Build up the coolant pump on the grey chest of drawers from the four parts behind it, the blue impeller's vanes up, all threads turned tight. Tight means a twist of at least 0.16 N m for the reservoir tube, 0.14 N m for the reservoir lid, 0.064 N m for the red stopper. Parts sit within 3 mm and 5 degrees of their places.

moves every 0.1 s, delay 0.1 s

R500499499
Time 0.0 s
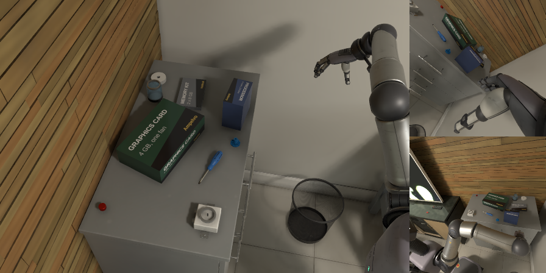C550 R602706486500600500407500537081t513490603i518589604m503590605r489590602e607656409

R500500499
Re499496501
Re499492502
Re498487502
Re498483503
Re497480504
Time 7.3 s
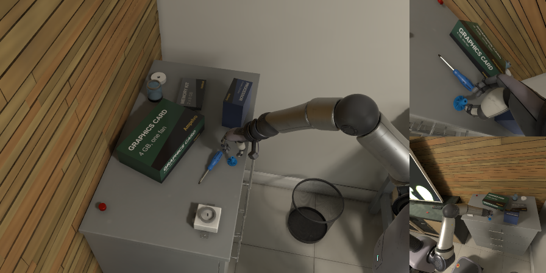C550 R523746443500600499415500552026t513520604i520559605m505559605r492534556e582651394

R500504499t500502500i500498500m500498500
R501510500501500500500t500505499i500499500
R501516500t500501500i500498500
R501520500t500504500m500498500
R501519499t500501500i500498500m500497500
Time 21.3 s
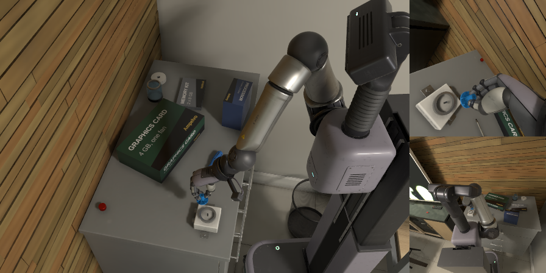C550 R500736394500600501401500512002t512531604i521548605m505543605r492536547e558637430

R508516487e483510497
R503512495t504510497i497491497m500499500e487508500
Rt504509497i497492497e491505502
hold
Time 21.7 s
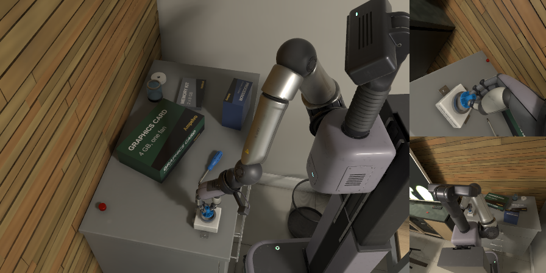C550 R503741389500600500401500512003t513531604i521549606m505543606r492536547e553640428

Rt503509497m500500499
hold
hold
hold
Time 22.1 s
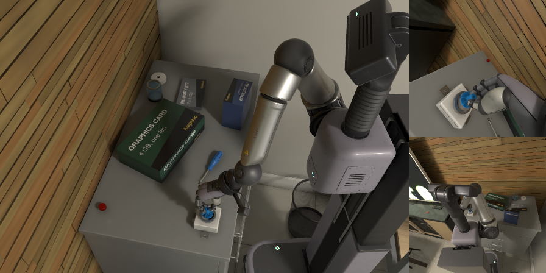C550 R503742389500600500401500512003t513531604i520549606m505544605r492536547e551641429

R501500501501500502500
R502500502502500504500e502500496
R502501502503500505500e499501497
R502503501
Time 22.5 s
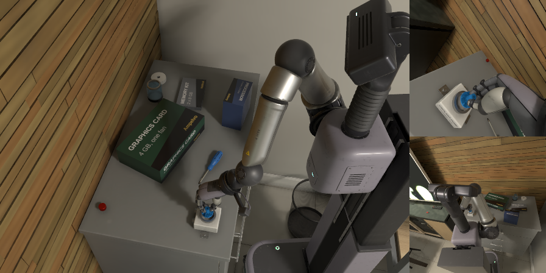C550 R503742389497600501401497511003t513531604i520549606m505544605r492536547e552641428

R501506501e491505502
R501507500e488506504
R500507500e487507506
R500507500e487507505
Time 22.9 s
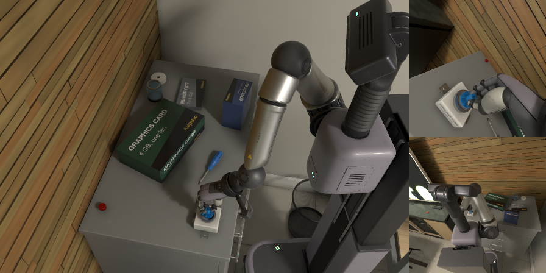C550 R503743389495600503401495511003t513531604i520549606m505544605r492536547e550642428

R500507500e490506503
R501507500e493505500
R501509500t502511496i498490496m500499500
R500510500t502512496i497489496
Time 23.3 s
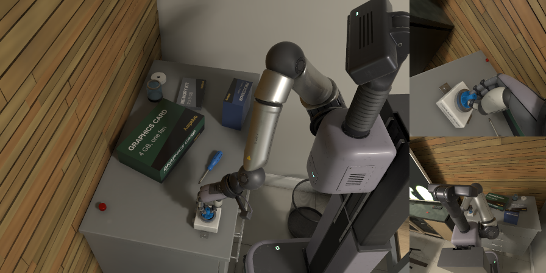C550 R503745390495600502401494512003t513531604i520549606m505544605r492536547e547644430

R500512500t502513496m500498500
R500514500e490509498
R499515501i498489496e487511501
R499515501e485512503
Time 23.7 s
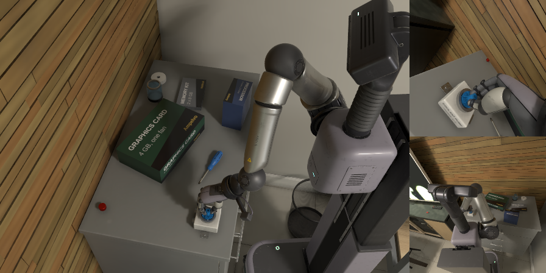C550 R503746389494600502401494512002t513531604i519549606m505543605r492536547e546644429

R499514501e487511501
R500514501
R499515501t501513495i499492497m500495496
R499517501
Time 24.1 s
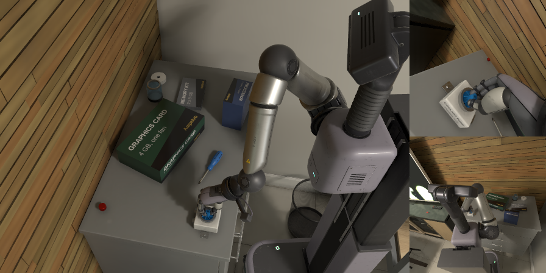C550 R503748389494600502401494511002t513531604i520549606m505543605r492536547e542647431

R499518500
hold
R498517500
hold
R496502498500500500500
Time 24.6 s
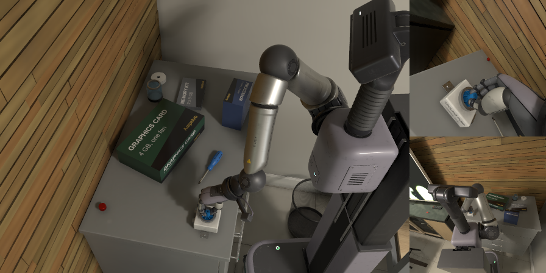C550 R503748389494600501401493512000t513533603i521550606m505541603r492536547e542647431

R497502499501500499500
hold
hold
hold
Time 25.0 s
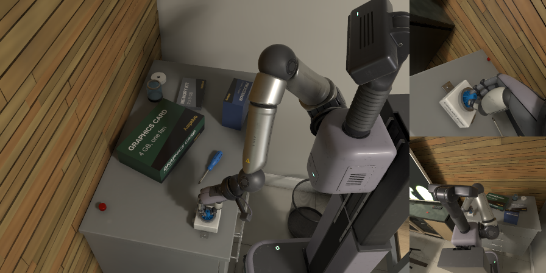C550 R503748389494600501401494512001t513532603i521550605m505540603r492536547e542647431

hold
R499502500t501512496i498492498m500498500
R499502500501500499500t501506498i499496499m500499500
R499499500t500499500i500500499m500500499
R499490500t500498500i500502499m500502499
R499478502t500501500i500499500m500500499
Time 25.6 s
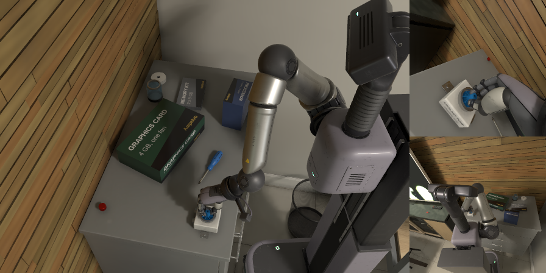C550 R503748390495600502401495512002t513531604i521550606m505541603r492536547e543646431

R495463513500498500500t500500499i500501500m500501500
R490454528500497500500t500498499i500503500m500503500e516478549
R482458548500496499500t500488501i500512500m500517502r500499503e515481564
R475468564500496499500t500479501i500519500m500523502r500498505e513488571
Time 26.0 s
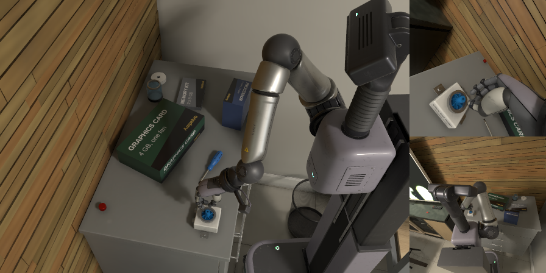C550 R502739393495600502401495510005t513530603i521552605m505542603r492536547e546642438

R471481575500495499500t500474501i499524500m500526502r500498506
R470490579500496499500t500479500i499518500m500524501r500499505
R470495580500496499500r500500504
R470498581500496499500
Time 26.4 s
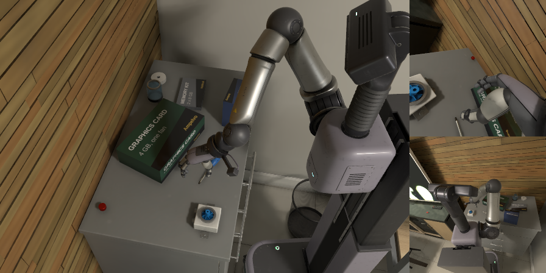C550 R493730414496600502400496506058t513504605i520577606m506572605r492534553e550639460

R470499581500496500500
R469500581500496500500e514519554
R469501581500496500500e513521549
R469501581500496499500e511524546
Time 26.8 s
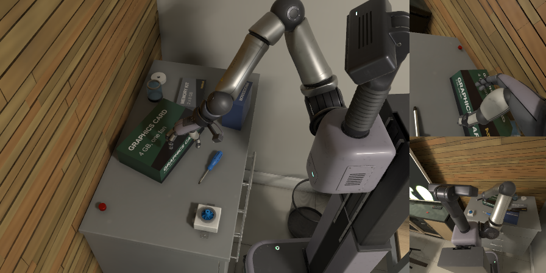C550 R484730440497600501400497501069t513498604i520580606m506580605r492534555e555643479

R469500581e510529544
R469500581501496499500e508536544
R469500582501496500500e506543544
R469500582501496500500e503547541
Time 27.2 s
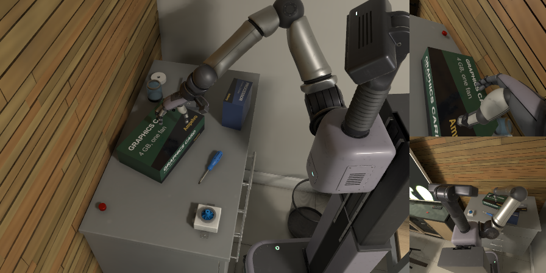C550 R474730465498600500400498498069t513498604i520580606m506580605r492534555e558651493

R469500582501496500500e498549534
R469502582501496499500
R469503582501496499500
R470505580500495499500
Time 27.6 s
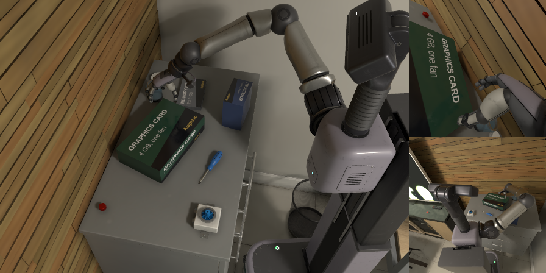C550 R464730491499600500400499494069t513498604i520580606m506580605r492534555e558666505

R473509573500495500500
R478513563500496500500
R485515543501497501500
R492516524501498501500
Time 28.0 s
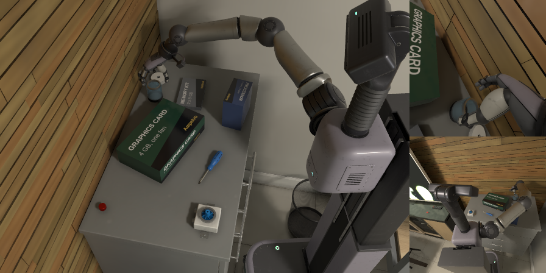C550 R455733514501600499401500489069t513498604i520580606m506580605r492534555e550678505

R497513510
R499509503
hold
hold
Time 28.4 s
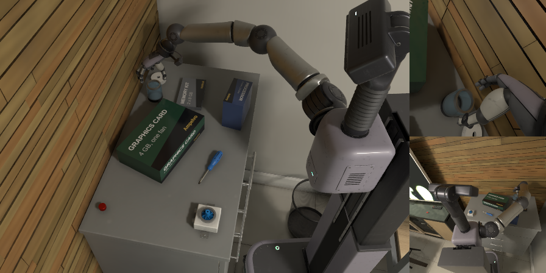C550 R453737521500600500401500487069t513498604i520580606m506580605r492534555e546683504

hold
R501499499
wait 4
R501498499
hold
hold
R502505498t500503501m500499500
R502511497t500510501i500496500m500496500r500500499
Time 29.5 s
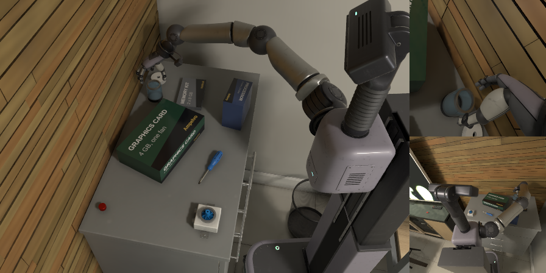C550 R453738521500600500401500487069t513498604i520580606m506580605r492534555e546683504

R502519497t500503500i500499500m500499500r500499500
R502523497t500508500i500497500m500496500r500500499
R501522498t500501499i500496500m500495500r500500501
R501517498t500502500
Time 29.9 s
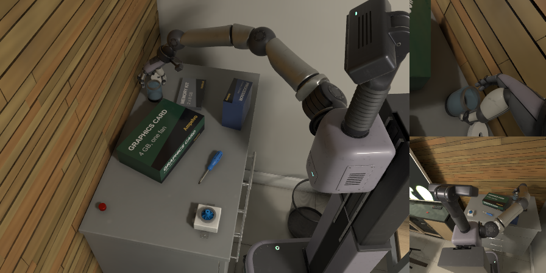C550 R453744520500600500401500487058t513506605i520577606m506576605r492534555e546684504

R501510499t500497500i500496500m500495500
R501505499500499500500t500497500i500496500
R501501499t500502500i500499500m500499500
Rt500512499i500497500m500496499r500500498
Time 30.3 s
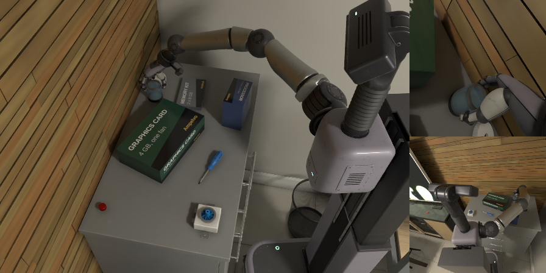C550 R453747520500600500401500487055t513504605i520572606m505571605r492534556e545686504

Rt501520499i499494500m500493499
Rt501520498i499491500m500491499r500500497
Rt501520497i499489499m500489498
Rt501518497r500500498
R501497499t501517498r500500498
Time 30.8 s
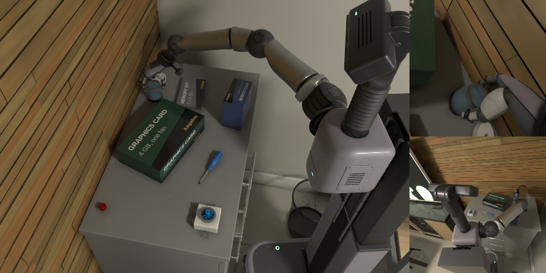C550 R453747520500600500401500486050t513509605i520572606m505570605r492534552e545686504

R501487499500498500500t501516498i500492499m500491498r500500498
R502474497500494500500t501513499i500494500m500494499r500500498
R504454491500485500500t500511499i500495500m500495499r500500498
R508440481500474500500t500510499i499496500m500496499r500501498
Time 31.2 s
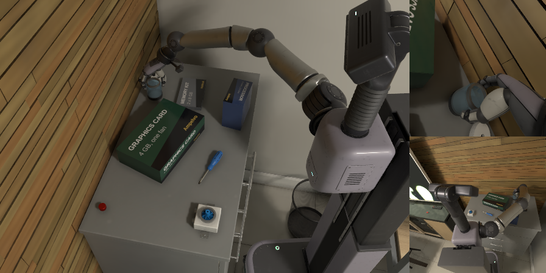C550 R453743520500600500402500483050t513508605i520571605m506570605r492534550e545685504

R515437462500463500500t500509500r500501498
R522444444500454500500
R529459429500449500500t501510500m500495500r500501499e510490504
R533474421500448500500t501514499i500493500m500493500e508493504
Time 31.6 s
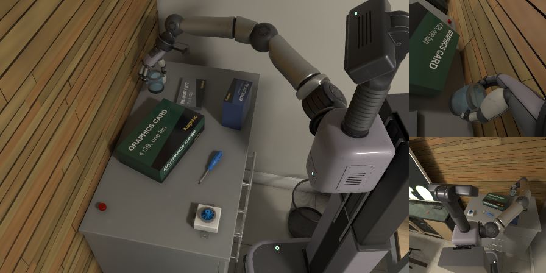C550 R457726508500600500415500447051t512507605i520571605m506570605r492535548e547680504

R535486416500448500500t501519498i499491500m499491499e505496502
R535493414500449500500m499490498
R535496412500449500500t501518498m500491498r500501499
R535499411500450500500t501516498i500492499m500492498
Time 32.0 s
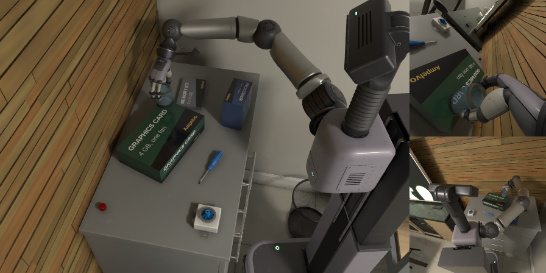C550 R467721483500600501456500410050t513508605i519571606m505570605r492536547e549678505

R536500411499450499500
R536500412499450499500t501515498
R536500412499450499500t501514499i499494500m500494499
R536500412500450499500t501512499i499495500m500495499e469495466
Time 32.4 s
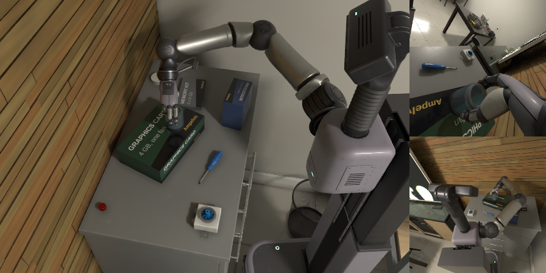C550 R477720456500600500509500400050t513507605i520571605m505569605r492537547e544675500

R536500412500450499500t500511499i500496500m500496499e467494459
R536500413500451500500t500510500e465495451
R535500413499451500500
R535501413499450500500i499495500
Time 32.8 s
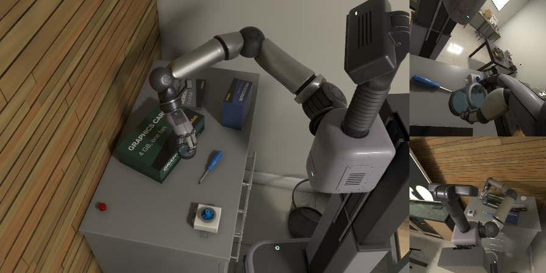C550 R487721429500600501559501419051t513507605i520571605m505570605r492537547e534673488

R535504413500448499500t501513499i499494500m500494500
R535509415500446500500t501518498i499491500m500492499
R531519424500446500500t501520497i499490499m500490498
R527527437499448500500t501519497i499491499m500491498
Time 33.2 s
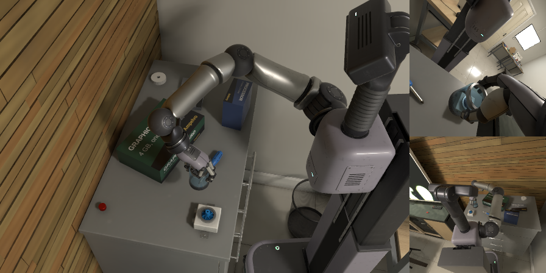C550 R497722402500600500593501463050t513508605i520571606m505570605r492537547e524672466

R518529458499459499500t501516498
R511526477500472499500t500514499i500494500m500494499
R505519491500485500500t500511499i500495500m500495499
R503512498t500509499i500496500m500496499
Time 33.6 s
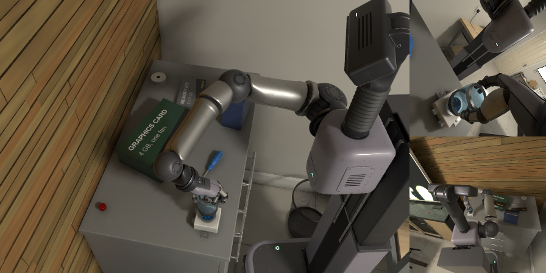C550 R503731389500600500600500505050t513508605i520571605m505570605r492537547e520677445

R501506500t500508500
hold
Rt500509500
Rt501513499i499494500m500495500
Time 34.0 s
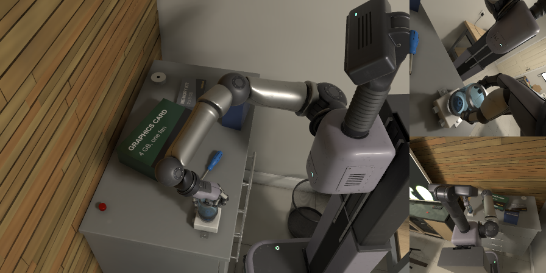C550 R503733388500600500600500509051t512507605i520571605m505570605r492537547e520679444

Rt501516498i499492499m500493499
R501499500500499500500t501517498i499492500m500492499
Rt501515499
Rt500512499i500494500m500494499
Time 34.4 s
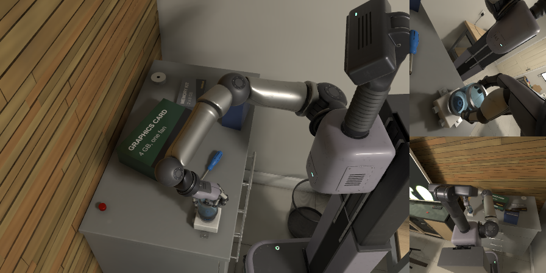C550 R503733389500600500600500509050t513508604i520571605m505570605r492537547e520679444

Rt500511499
Rt500510499
R501500498m501495499
R501501497i499495500
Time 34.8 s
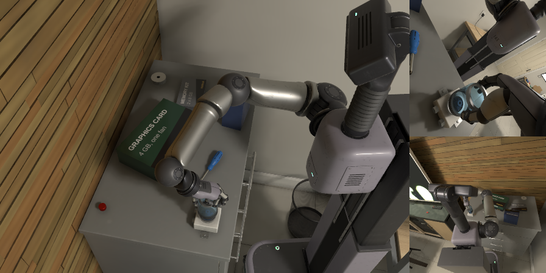C550 R503733389500600500600500510051t512507604i520571605m505570605r492537547e520679443

R501503497i499496500
R501505498t501510500m500496500
R501506499t501509500
R501506500t501510500
